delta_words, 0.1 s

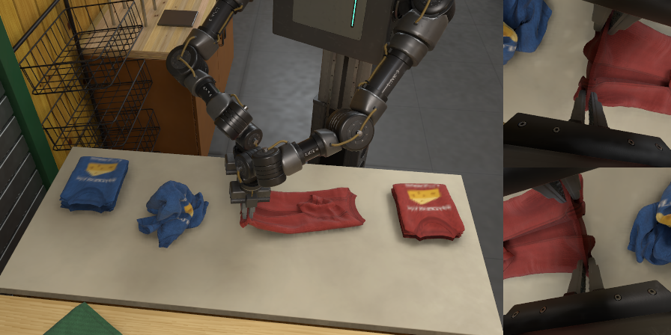R -33 1119 1084, -6 100 -5, -99 -7 -13, 7. L -17 1119 973, -7 100 0, 99 7 14, 8. Base. Camera 1205, 0 69 72, 100 0 0

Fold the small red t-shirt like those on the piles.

R right 2 up 25 away 1 tipleft 2 L right 2 up 25 tipleft 2 close 1 B500500500
